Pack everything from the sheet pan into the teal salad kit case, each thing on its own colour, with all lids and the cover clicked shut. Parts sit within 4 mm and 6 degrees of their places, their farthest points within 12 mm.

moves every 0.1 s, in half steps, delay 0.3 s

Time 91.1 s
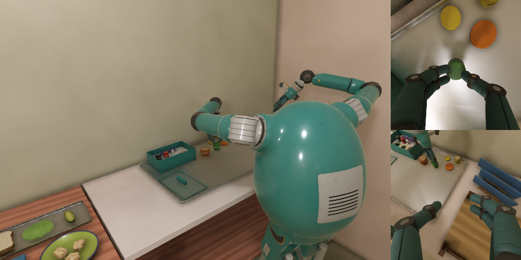C520 R610605609441576527541500591053t500464645i512534647m488535647e709578561 L522652613499600501600501509018t500517644i512482645m488482645e499597541

Lt500501500i500501500m500501500
hold
L500504500t500504502m500498501
L500510500t500502501
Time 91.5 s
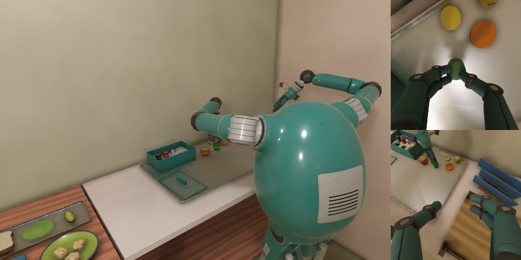C520 R610605609441576527541500591053t500464645i512534647m488535647e709578561 L522653613499600501600501509008t500512644i512487646m488487646e499597541

L499516497
L499520497
L499526497
L499532497
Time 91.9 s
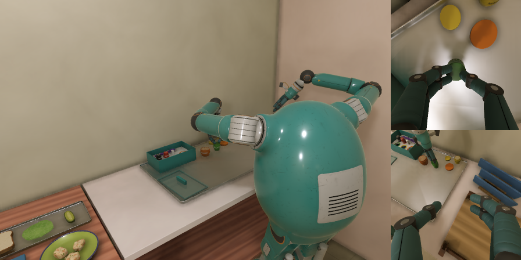C520 R610605609441576527541500591053t500464645i512534647m488535647e709578561 L522653613499600501600501509013t500515645i512486646m488486646e499597541

L498536495
L498536495t500496499i500503500m500503500
L497530496t500491497i500506498m500506498
L499522497t500486495i500511497m500511497
